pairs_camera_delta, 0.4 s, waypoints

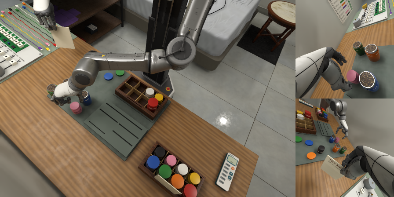R -476 -363 806, -10 52 85, 7 86 -51, 0, tips 18 46 133, 25 60 134, 7 58 132, -11 43 71. L -347 8 725, -10 51 85, 98 -7 16, 68, tips 12 -9 134, 25 -93 135, 7 -93 135, -11 -43 71. Base. Camera 770, 10 -51 -85

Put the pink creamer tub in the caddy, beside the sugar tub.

R: position x=+0 y=+0 z=+0 thumb thumb_x=+4 thumb_y=+20 thumb_z=-9 index index_x=-2 index_y=-10 index_z=-4 middle middle_x=-1 middle_y=-9 middle_z=-5 ring ring_x=+0 ring_y=+0 ring_z=+0 | L: position x=-3 y=+22 z=+34 rotation rx=+0.2 ry=-0.1 rz=-0.4 grip=-11 thumb thumb_x=+1 thumb_y=-5 thumb_z=+0 index index_x=+0 index_y=+8 index_z=+0 middle middle_x=+0 middle_y=+8 middle_z=+0 ring ring_x=+0 ring_y=+0 ring_z=+0
